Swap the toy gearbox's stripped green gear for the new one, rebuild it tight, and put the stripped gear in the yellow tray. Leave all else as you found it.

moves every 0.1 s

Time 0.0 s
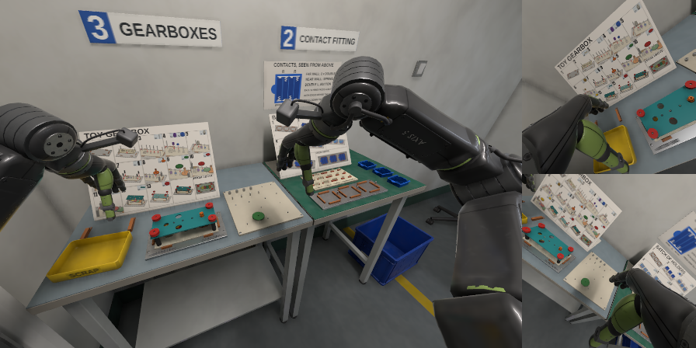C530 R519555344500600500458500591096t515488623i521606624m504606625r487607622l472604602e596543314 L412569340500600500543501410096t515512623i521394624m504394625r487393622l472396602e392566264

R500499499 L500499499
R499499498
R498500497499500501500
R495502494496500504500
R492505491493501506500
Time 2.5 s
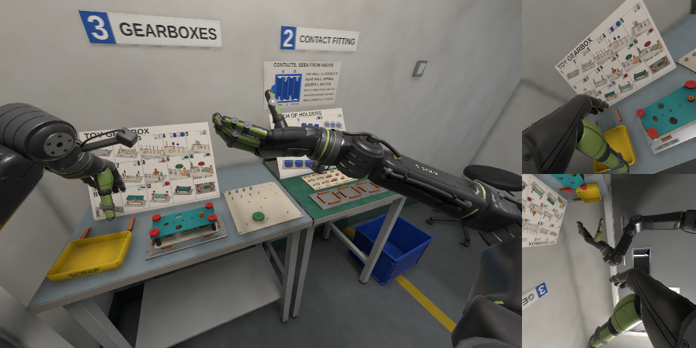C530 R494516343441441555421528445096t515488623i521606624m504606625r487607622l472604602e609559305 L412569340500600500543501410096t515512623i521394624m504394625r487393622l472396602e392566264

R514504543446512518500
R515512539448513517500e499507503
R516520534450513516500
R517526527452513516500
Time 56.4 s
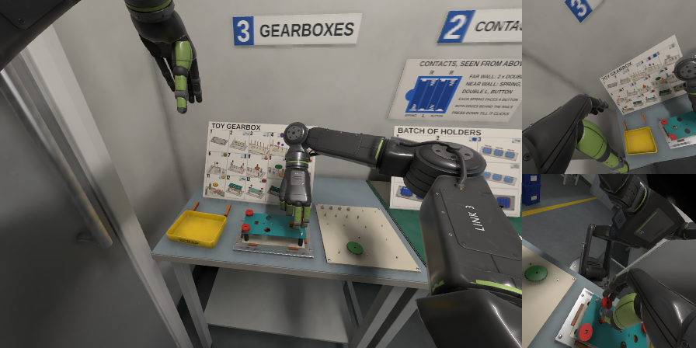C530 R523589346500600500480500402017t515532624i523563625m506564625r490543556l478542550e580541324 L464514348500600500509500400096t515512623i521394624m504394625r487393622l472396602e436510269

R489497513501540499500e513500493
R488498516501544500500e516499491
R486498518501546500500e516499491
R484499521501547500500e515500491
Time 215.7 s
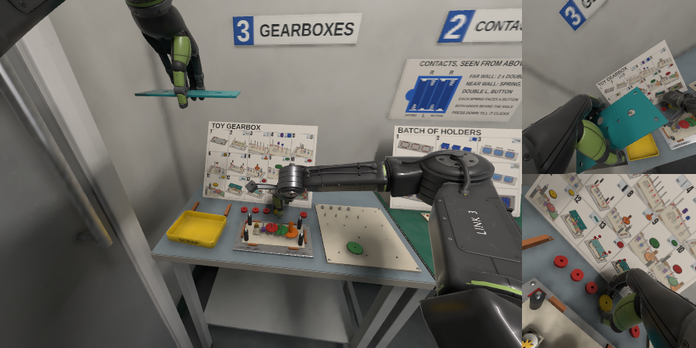C530 R513608377500600504496496600028t515526624i524568625m507568625r490543556l478542551e585544322 L464513350500600500500500400077t515498625i521406626m504407625r487407622l472405607e441507268

Rt500495500i500505500m500505500
Rt500492500i500508500m500508500r500498504l501498503 Ll501500500
Ri500505500r500499504l501497505 Ll500501501
Ri500503500r500498507l501497505
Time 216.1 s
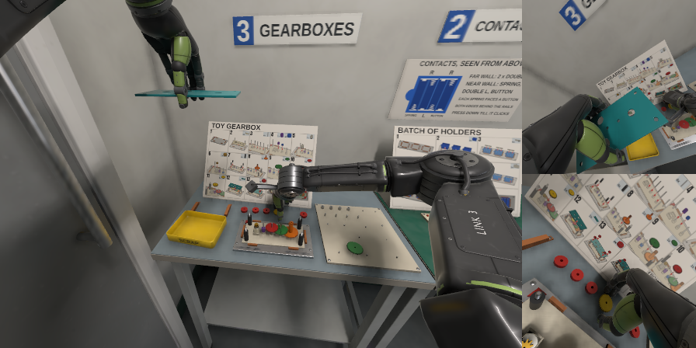C530 R513608377500600504496496600042t515518624i524576625m507576625r490541559l479540554e585544322 L464513350500600500500500400076t515498625i521406626m504407625r487406622l472405607e441507268

Rl500499505 Ll499500500
Rr500500503
Rr500500502l500500503
R499498499r500500502
R499496499r500500502
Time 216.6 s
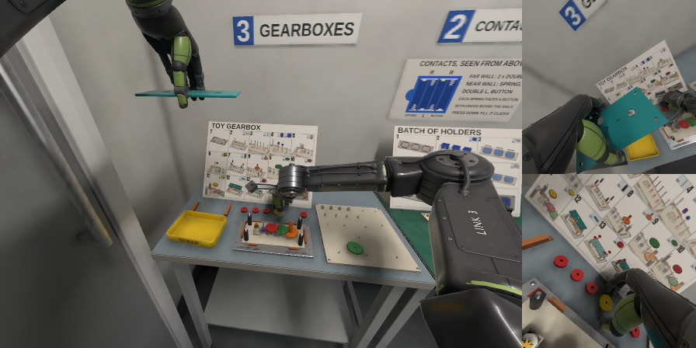C530 R513608377500600504496496600044t515517624i524576625m507576625r490540565l478539559e585544322 L464513350500600500500500400076t515498625i521406626m504407625r487406622l472405607e441507268

R500489499
R500482499r500500501
R499477498
R499475497
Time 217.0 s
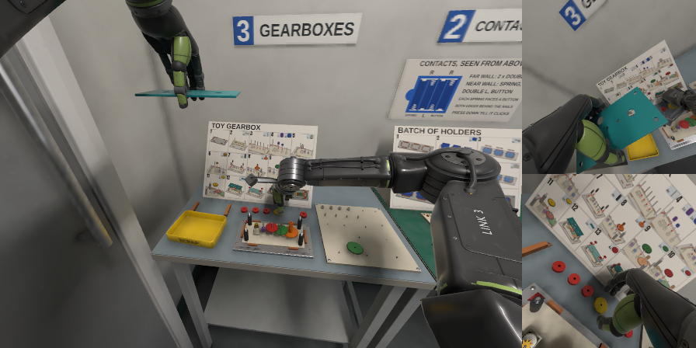C530 R513603377500600504496496600044t515517624i524576625m507576625r490541566l478539559e585542322 L464513350500600500500500400076t515498625i521406626m504407625r487406622l472405607e441507267

R498472493e501488496
R496472487
R493477476
R490483467
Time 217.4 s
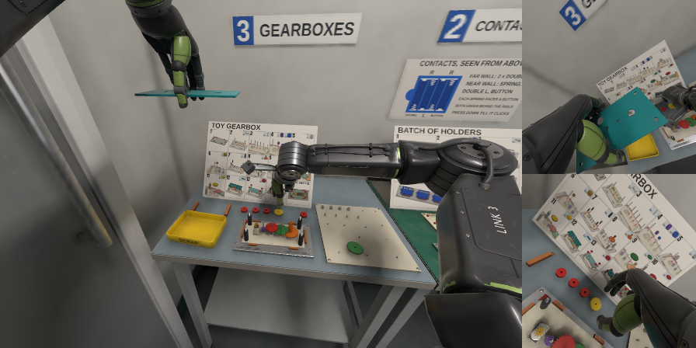C530 R512591373500600504496496600044t515517624i524576625m507576625r490540566l478539559e586538320 L464513350500600500500500400076t515498625i521406626m504407625r487406622l472405607e441507267

R489491463
R489498463
R491503468500500500500e496494500
R492505475
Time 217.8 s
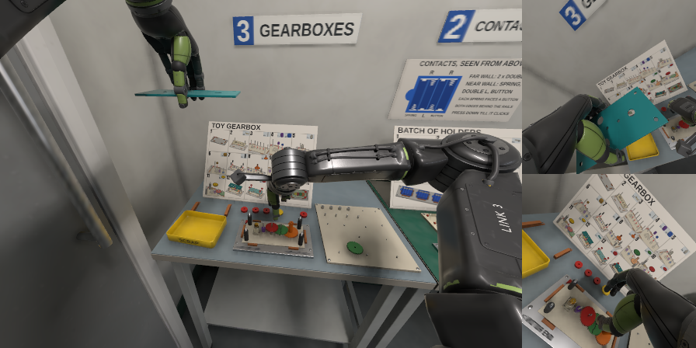C530 R508589357500600504496496600044t515517624i524576625m507576625r490540566l478539559e585535320 L464513350500600500500500400076t515498625i521406626m504407625r487406622l472405607e441507268

R495511484
R497517491
R499519496
R499518498500499500500
